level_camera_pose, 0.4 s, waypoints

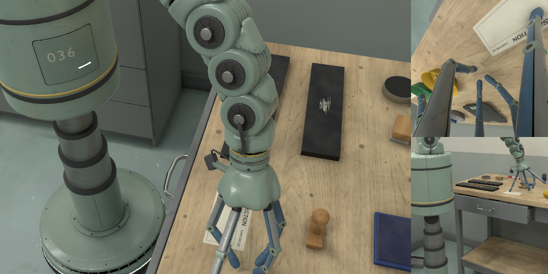R 71 739 388, 3 93 -36, 97 -11 -22, 26, tips 0 -19 191, 137 -45 166, 11 15 192, -11 15 192, -137 -45 167. Camera 776, 0 74 68, 100 0 0
R518685347503593464597489478026t500500500i500500500m500500500r500500500l500500500

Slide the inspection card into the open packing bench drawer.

R518684347503593463597488478026t500499500i503499496l498500499
